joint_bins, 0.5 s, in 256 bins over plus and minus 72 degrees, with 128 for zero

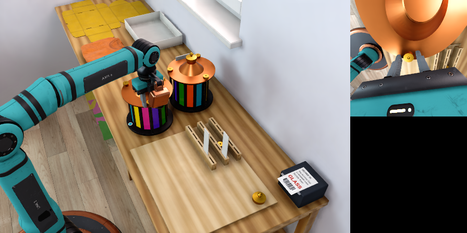R joints -14 -8 105 0 82 106, 563 128 185, 0 0 -100, 100 -3 0, 37. Camera 84 -806 1072, 39 62 -68, 83 -56 -3

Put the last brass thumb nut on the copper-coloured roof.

133 131 111 128 143 109 87
